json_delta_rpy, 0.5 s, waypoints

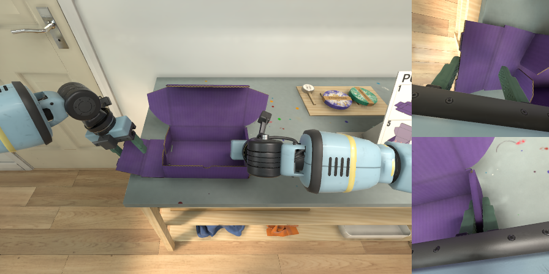R 563 -120 38, 71 -1 -71, -1 -100 0, 9. L 541 223 37, 6 -28 -96, -1 -96 28, 67. Base. Head 0 50. Camera 181 1 527, 65 0 -76, 0 -100 0

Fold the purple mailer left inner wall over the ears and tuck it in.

{"right": {"position": {"x": 0.0, "y": -0.9, "z": -9.9}, "rotation": {"roll": -0.2, "pitch": 0.4, "yaw": -0.2}, "grip": 0.06}, "left": {"position": {"x": 2.5, "y": -31.9, "z": 26.4}, "rotation": {"roll": 11.9, "pitch": 0.3, "yaw": 0.7}, "grip": 0.47}, "base": {"forward": -0.1, "left": 0.1, "turn_left": 0.0}, "head": {"pan": 0.3, "tilt": -0.1}}
